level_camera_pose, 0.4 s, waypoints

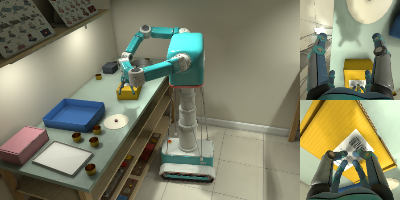R -251 973 1920, -5 100 1, -6 0 -100, 22, tips 0 -17 123, 17 0 123, 0 18 123, -18 0 123. L -234 915 1664, 0 100 0, -79 0 -62, 126, tips 0 73 124, 73 0 123, 0 -73 123, -72 0 123. Base. Camera 1084, -4 52 85, 100 8 0
R437743730495600501494500400022t500500500i500500500m500500500r500500500 L441729666500600500421500438126t500500500i500500500m500500500r500500500 B500500500

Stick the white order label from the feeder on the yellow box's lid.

R437747730496600500492500400022 Lt500499500m500501500
